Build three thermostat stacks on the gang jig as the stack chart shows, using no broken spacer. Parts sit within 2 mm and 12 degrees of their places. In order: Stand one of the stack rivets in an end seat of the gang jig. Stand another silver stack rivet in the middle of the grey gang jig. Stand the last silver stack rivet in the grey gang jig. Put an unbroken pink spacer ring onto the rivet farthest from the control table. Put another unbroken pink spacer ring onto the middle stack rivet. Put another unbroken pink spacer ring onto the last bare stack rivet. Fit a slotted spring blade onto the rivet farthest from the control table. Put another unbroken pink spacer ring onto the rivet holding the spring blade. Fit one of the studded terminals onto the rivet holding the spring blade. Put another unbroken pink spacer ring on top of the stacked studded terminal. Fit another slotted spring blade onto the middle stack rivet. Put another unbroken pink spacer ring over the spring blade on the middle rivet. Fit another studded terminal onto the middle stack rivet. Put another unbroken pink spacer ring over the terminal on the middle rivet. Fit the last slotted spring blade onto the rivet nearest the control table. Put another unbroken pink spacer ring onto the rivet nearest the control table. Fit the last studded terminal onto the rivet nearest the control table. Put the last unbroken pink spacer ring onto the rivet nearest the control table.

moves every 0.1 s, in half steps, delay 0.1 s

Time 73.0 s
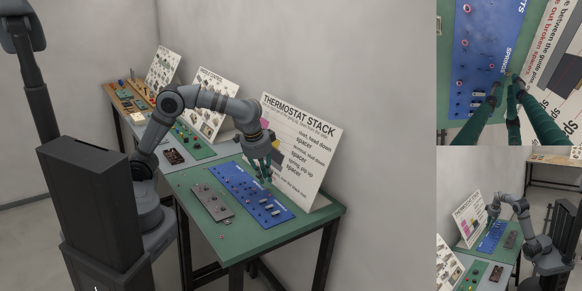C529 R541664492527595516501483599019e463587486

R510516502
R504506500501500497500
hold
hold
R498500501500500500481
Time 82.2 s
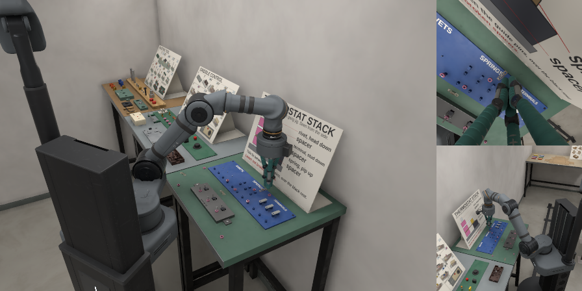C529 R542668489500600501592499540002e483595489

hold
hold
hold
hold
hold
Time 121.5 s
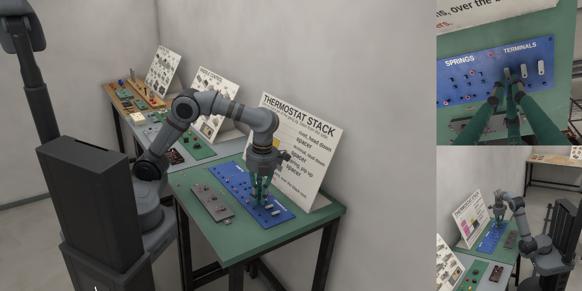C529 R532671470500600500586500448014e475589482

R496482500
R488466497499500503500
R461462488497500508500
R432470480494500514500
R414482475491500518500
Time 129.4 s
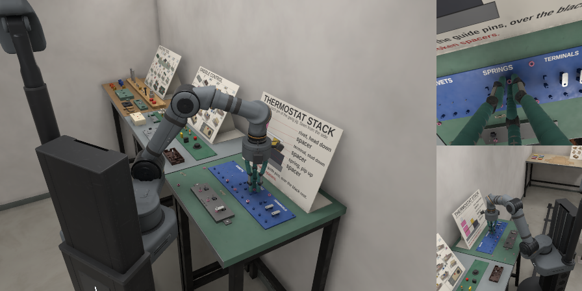C529 R530674491500600501585500447013e473588491

hold
hold
hold
hold
R500496500
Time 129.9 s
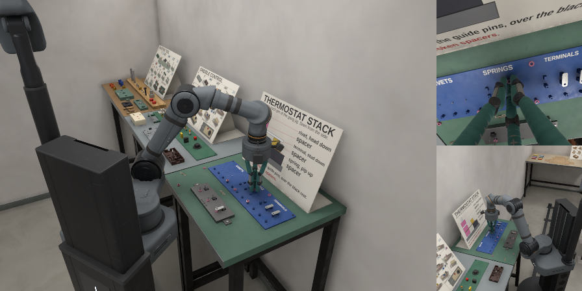C529 R530673491500600501585500447010e473588491

R500480500
R496464495
R476458478497500504500
R456460459495500509500
R442472444495500512500
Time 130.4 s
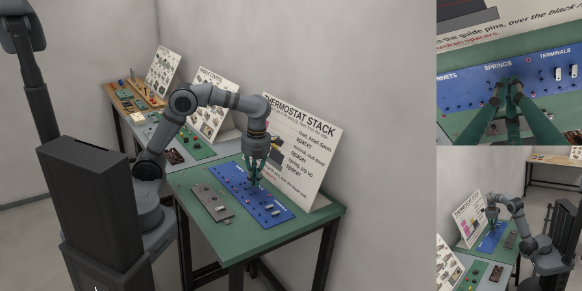C529 R528667489500600500585500447009e470586490

R434486438494500514500
R432496438492500515500
R432500438492500515500
R431502436492500515500
R432504438494500514500
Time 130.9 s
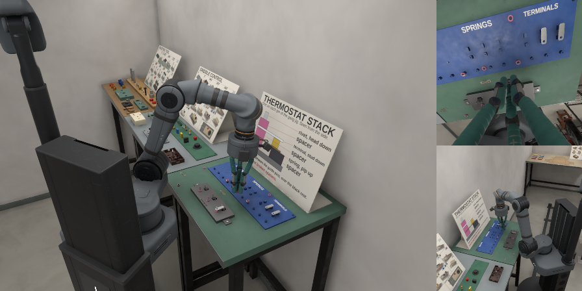C529 R514663475491599495585505447009e462582487

R441506447494500514500
R452508457495500512500
R467512469495500509500
R480514481
R491510491
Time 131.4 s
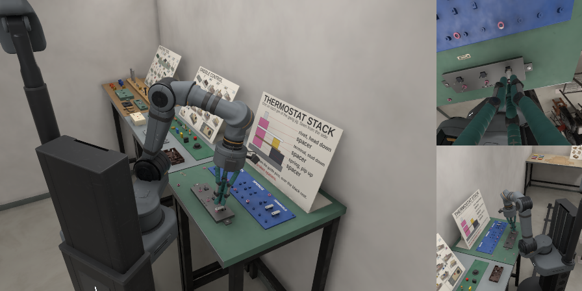C529 R499665461480598490584511447009e458581485

R499504498498500501500
hold
hold
R500504500
R497506499
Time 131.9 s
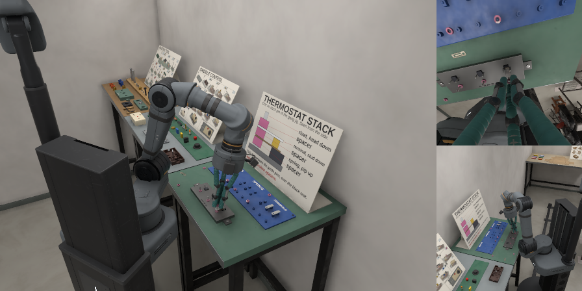C529 R497666460479597489584512447009e458581484

R497506499
R496502497
R496502497
R497502499502500499500
R497502499505500491500
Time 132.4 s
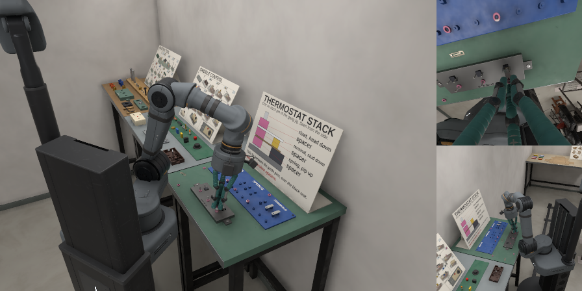C529 R496667459479597489584512447009e458581484

R496500497509500482500
R496500497511500477500
R497500499511500477500
R497502499509500482500
R500502500505500488500
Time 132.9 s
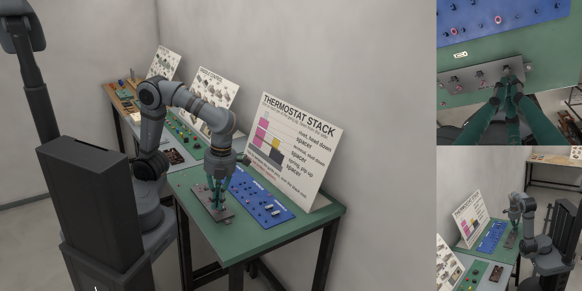C529 R496668459493600497585504447009e448579485

R502502499504500494500
hold
R500500500
hold
hold
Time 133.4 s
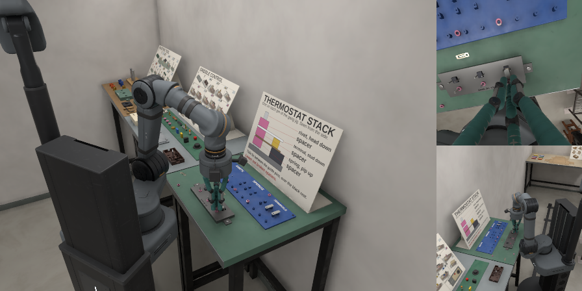C529 R496668459501600501585500447009e446579485

R500502500
R500504500
R500506500
hold
hold
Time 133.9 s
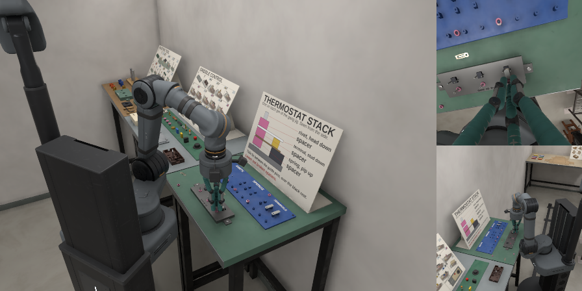C529 R496669459501600501585500447009e446579485

hold
R500500500500500500510
R500500500500500500509
hold
hold
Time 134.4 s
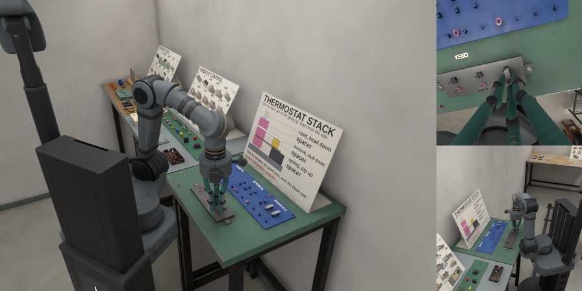C529 R496669459501600501585500447019e446579485

R499492503500496500500
R498476505500492500500e488502499
R497470517500476500500
R493478532500454500500
R496488546500438500500
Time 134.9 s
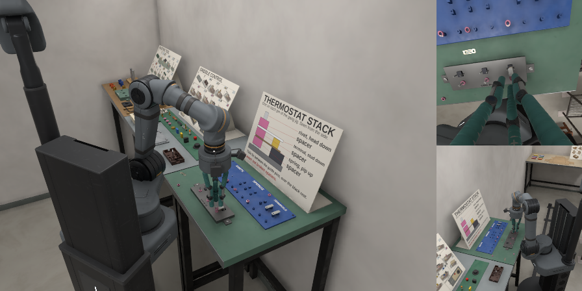C529 R495664461501600501591500459019e444579486

R495492554500430500500
R493494554500428500500
R491494555500426500500
R490496554500428500500
R491498551500432500500
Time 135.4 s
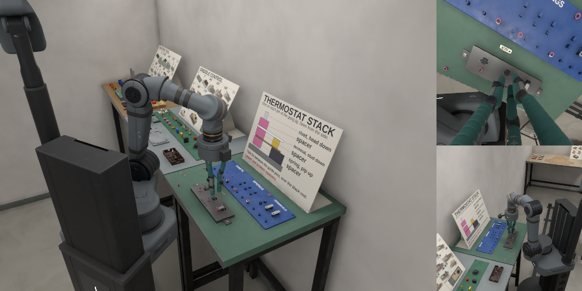C529 R493662476501600500597499523019e437578488

R493500546500440500500
R497502539501448502500
R497506530503460501500
R497510521502470499500
R497508512502482499500
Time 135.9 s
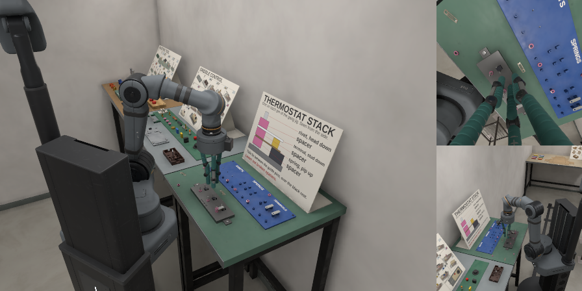C529 R492663486500600501575500566019e434579489

R500504504
hold
hold
hold
R504504505504496503481
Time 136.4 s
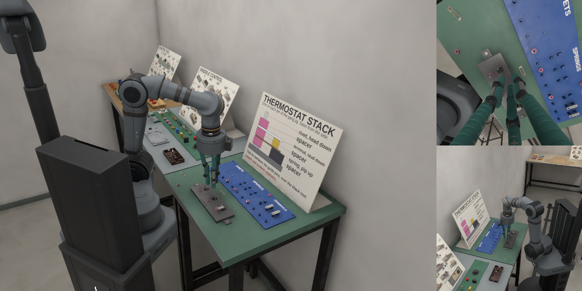C529 R492664487500600501571499570019e434579489

R509510509510492506500
R512514512517488507500
R515516513522484509500
R516516514522482509500
R518518514522482509500
